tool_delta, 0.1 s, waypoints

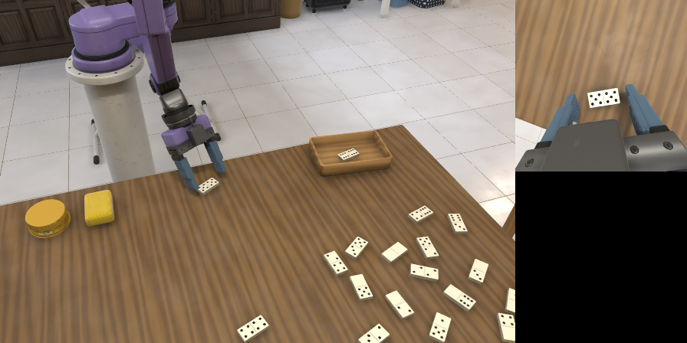R -116 641 720, 34 88 -33, -70 0 -71, 68. Camera 675, 0 66 75, 100 1 0

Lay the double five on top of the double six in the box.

R501500500499500501500
